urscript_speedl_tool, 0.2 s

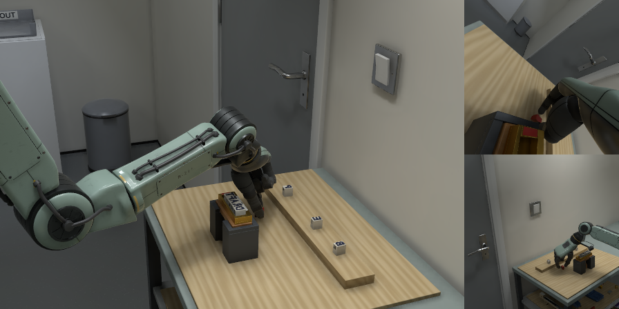R 60 641 1118, 31 95 -1, 4 0 100, 9, tips 20 36 148, 21 77 150, 8 52 84, -13 48 77. Base. Camera 676, 0 42 91, 100 -1 0

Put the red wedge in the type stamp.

speedl(in_tool([-0.016, -0.004, -0.043, 0.10, 0.11, 0.46]), a=5)
rq_move(233)
set_thumb([0.000, 0.000, 0.000])
set_index([0.000, 0.000, 0.000])
set_middle([0.000, 0.000, 0.000])
set_ring([0.000, -0.001, 0.008])
set_base([0.000, 0.000, 0.00])
